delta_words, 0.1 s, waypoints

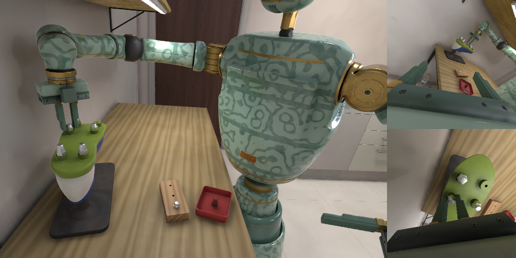R -326 276 576, -1 100 0, 72 0 69, 20. L 236 296 223, -94 15 32, 24 -40 88, 110. Base. Camera 497, 3 41 91, 100 -8 0

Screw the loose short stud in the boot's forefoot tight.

R right 0 cw 5 L left 1 B500500500
